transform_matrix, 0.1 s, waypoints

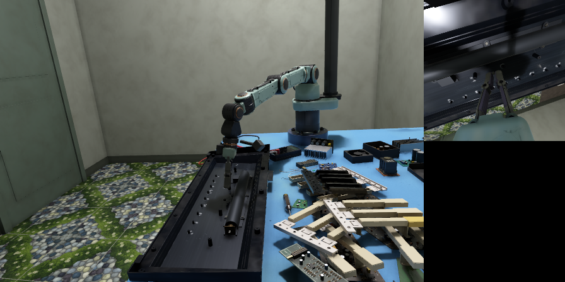R 537 -273 47, 17 -13 -98, 98 2 17, 6. Camera 1275 -125 391, -93 -23 -28, -21 97 -10
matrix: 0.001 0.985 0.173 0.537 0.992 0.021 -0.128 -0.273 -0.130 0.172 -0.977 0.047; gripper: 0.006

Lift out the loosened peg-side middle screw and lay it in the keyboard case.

matrix: 0.005 0.984 0.175 0.518 0.993 0.016 -0.117 -0.302 -0.118 0.175 -0.978 0.041; gripper: 0.007
